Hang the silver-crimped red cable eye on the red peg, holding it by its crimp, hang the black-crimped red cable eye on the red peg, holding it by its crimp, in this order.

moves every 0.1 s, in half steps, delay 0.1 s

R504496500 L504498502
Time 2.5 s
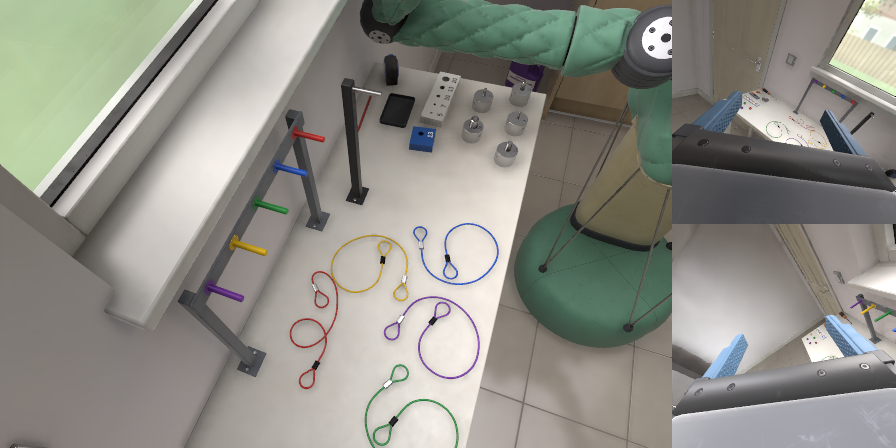C560 R542570370455509411420541544110e517662479 L632614262401507487487487598110e760711255

R502502496
R503510492500502498493 L504496500
R498528478501506494500
R495544465501510492485
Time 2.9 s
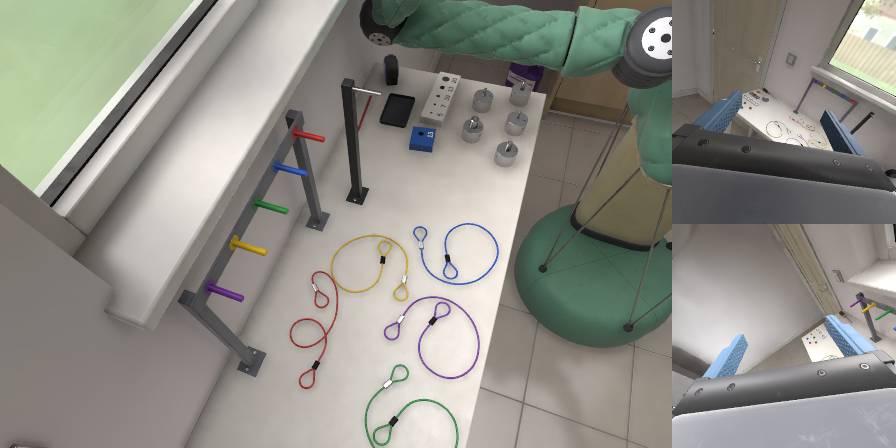C560 R542573368454510412422543546109e516663478 L632614262401507487487487598110e760711255

R493560451499512490500
R492570443499514488493
R492578439501514486500e497506494
R494580441501514486492e495504487
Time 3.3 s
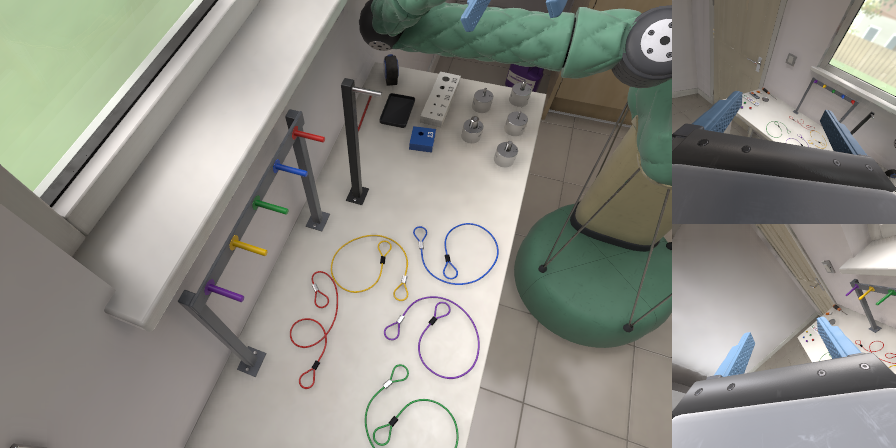C560 R539588356447514417431549553088e516664477 L632614261401507487487487598110e760711255

R494582441501514486500e490516463
R494584443502516484492e482536440
R496584443500516484500e482548424
R496586441500516484493e485554414
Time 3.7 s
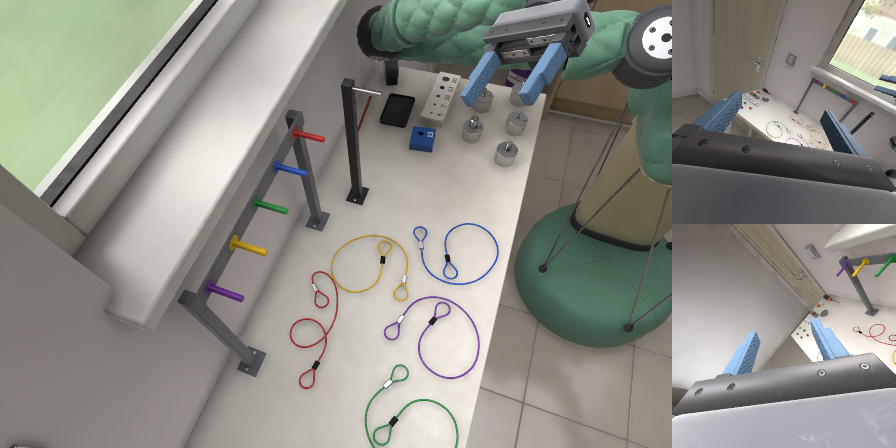C560 R537604345440520422441555559072e514667471 L632614262401507487487487598110e760711255

R498586443501516486500e486560418
R499586446501516486492
R501586448501516486500
R501586448502516484492 L504496502
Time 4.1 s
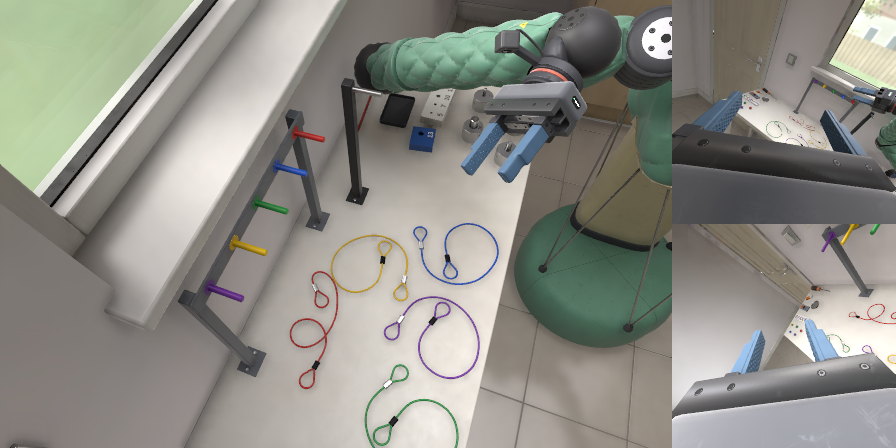C560 R536625331434528431457561566057e511681452 L632614261401507487487487598110e760711254

R503586450500516484500
R505590450500516484492
R507588452501516486500
R507592452502516484494
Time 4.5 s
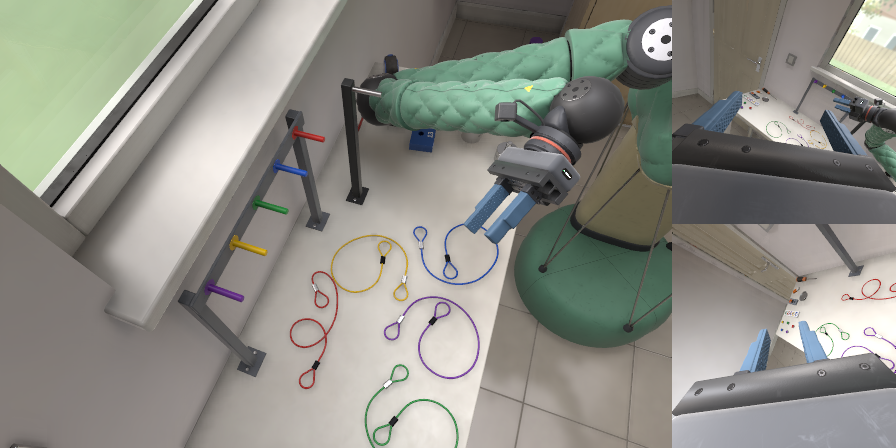C560 R536645320430537439472565571041e512691439 L632614261401507487487487598110e760710254

R507584454501516486500e514562439
R506574460501514488500e515558447
R507556471501510490500
R506538482501506492500
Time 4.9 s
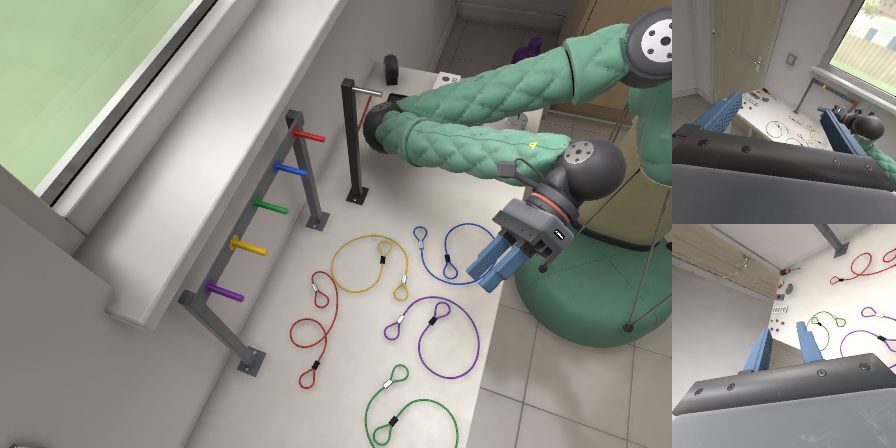C560 R537661312428544446485567573035e515702429 L632615261401507487487487598110e760710254

R505518492500504496500
R504504498500502500497
R504496500500500500497
hold
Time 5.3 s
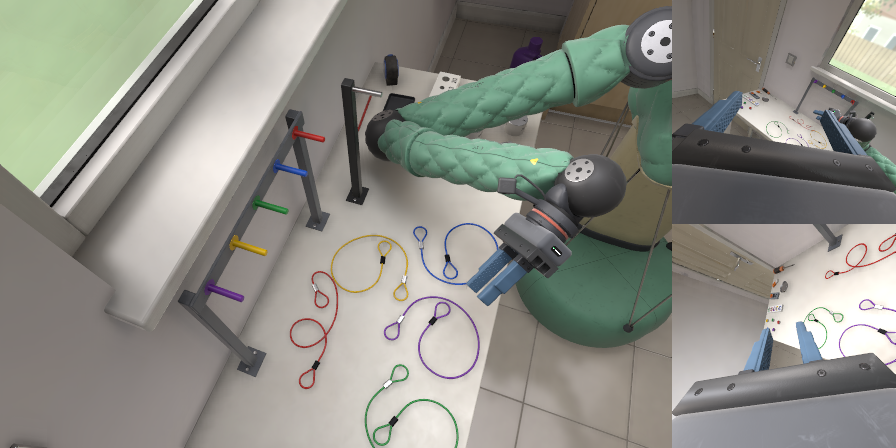C560 R537664310428545447487567573032e516703428 L632614262401507487487487598110e760710254

hold
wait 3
R504494502
hold
R504494502
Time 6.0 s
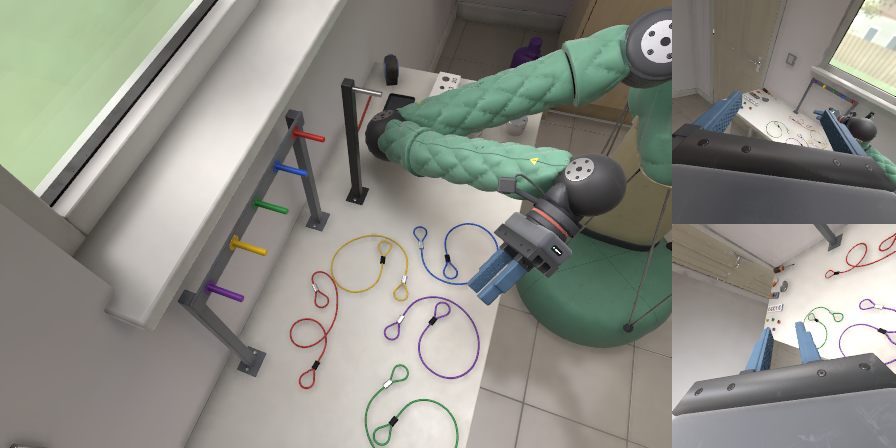C560 R538663310428545447488567573032e516703427 L632614262401507487487487598110e760710254

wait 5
R504498502
Re504500500 Le501506506
L504498502
Re504494504 L504498502e505504509
